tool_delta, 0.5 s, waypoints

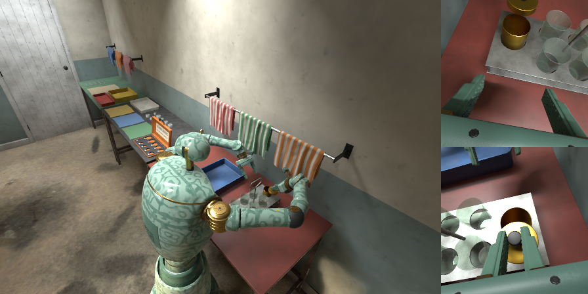R 350 950 1009, -44 71 54, 78 0 63, 19. L 222 968 1148, 43 72 -55, -78 -1 -63, 80. Base. Camera 1084, 1 55 84, 100 -2 0

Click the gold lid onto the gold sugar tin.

R520500536500500500494 L500500500 B500500500
